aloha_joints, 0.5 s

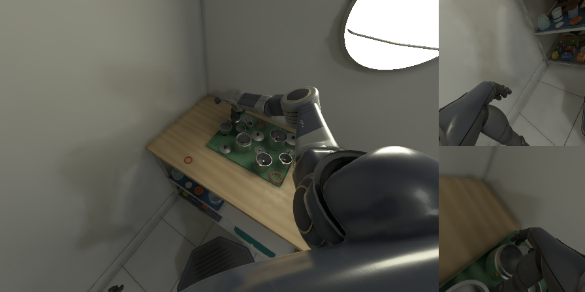R joints 32 78 -119 37 70 -39 63, 689 -398 860, 0 0 -100, 82 -58 0, 89, tips 15 -5 124, 24 99 126, 6 99 126, -10 40 66, -21 39 59. L joints -35 -54 21 75 13 10 19, 140 363 633, 0 0 -100, -100 -10 0, 96, tips 15 12 123, 21 -106 124, 4 -106 125, -13 -107 122, -28 -104 102. Torso joints 639. Base. Camera 101 -31 1493, 55 -25 -80, -41 -91 0
[-0.605, -0.934, 0.364, 1.307, 0.222, 0.167, 0.337, 1.00, 0.015, 0.012, 0.123, 0.021, -0.106, 0.124, 0.004, -0.106, 0.125, -0.013, -0.107, 0.122, -0.028, -0.104, 0.102, 0.557, 1.364, -2.078, 0.638, 1.223, -0.679, 1.105, 0.93, 0.015, -0.005, 0.124, 0.024, 0.099, 0.126, 0.006, 0.099, 0.126, -0.010, 0.040, 0.066, -0.021, 0.039, 0.059, 0.639, 0.000, 0.000, 0.000]

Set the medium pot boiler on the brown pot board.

[-0.605, -0.934, 0.364, 1.307, 0.223, 0.167, 0.337, 1.00, 0.015, 0.012, 0.123, 0.021, -0.106, 0.124, 0.004, -0.106, 0.125, -0.013, -0.107, 0.122, -0.028, -0.104, 0.102, 0.552, 1.351, -2.079, 0.623, 1.216, -0.670, 1.107, 0.83, 0.015, 0.004, 0.124, 0.024, 0.092, 0.126, 0.006, 0.091, 0.126, -0.010, 0.040, 0.066, -0.021, 0.040, 0.058, 0.639, 0.000, 0.000, 0.000]
